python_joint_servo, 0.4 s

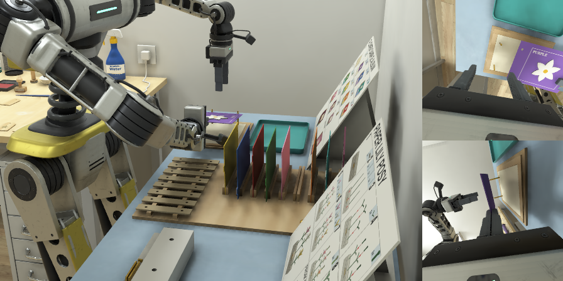R joints 58 -1 -117 86 59 15 -92, 220 255 77, -20 97 -16, 3 -16 -99, 0. L joints 90 124 -106 131 -101 78 -160, 181 459 126, 0 0 -100, 20 -98 0, 70. Torso joints 459. Base. Camera 853 -1041 585, -40 84 -36, 91 42 -1
right.servo_j([1.019, -0.011, -2.043, 1.506, 1.029, 0.265, -1.607])
right.gripper.move(0.000)
left.servo_j([1.568, 2.162, -1.853, 2.282, -1.756, 1.354, -2.796])
left.gripper.move(0.070)
torso.move(0.459)
base.move(0.000, 0.000, 0.000)

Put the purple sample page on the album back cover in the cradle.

right.servo_j([0.986, -0.136, -2.015, 1.392, 1.024, 0.230, -1.580])
